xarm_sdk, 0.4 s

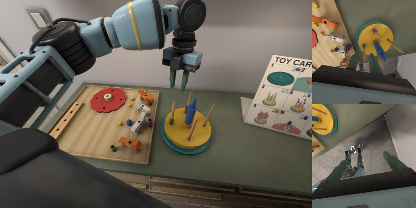R 300 -246 364, 0 0 -100, 0 -100 0, 110. L 537 100 211, -13 -3 -99, -18 -98 6, 30. Base. Head 23 46. Camera 176 31 490, 64 27 -72, 39 -92 0
right.set_servo_cartesian([299.6, -246.2, 364.1, -179.9, 0.0, 0.0])
right.set_gripper_position(850)
left.set_servo_cartesian([536.6, 100.1, 211.1, 176.6, 7.1, -11.1])
left.set_gripper_position(234)
base.move(0.0, 0.0, 0.0)
head.move(22.9, 45.9)

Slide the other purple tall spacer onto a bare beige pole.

right.set_servo_cartesian([299.8, -246.2, 364.0, -180.0, 0.0, 0.0])
left.set_servo_cartesian([514.4, 125.3, 201.4, 181.6, 6.2, -40.1])
